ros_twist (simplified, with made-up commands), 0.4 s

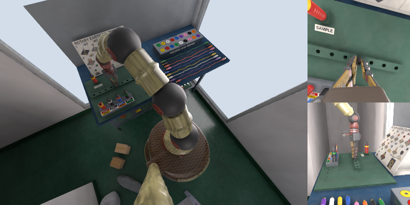R 666 174 918, 0 0 -100, 27 -96 0, 14. Camera 33 165 1736, 36 -20 -91, -48 -88 1

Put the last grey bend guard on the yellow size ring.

twist: {linear: {x: 0.001, y: -0.001, z: 0.030}, angular: {x: 0.00, y: 0.00, z: 0.00}}
gripper: {position: 0.006}
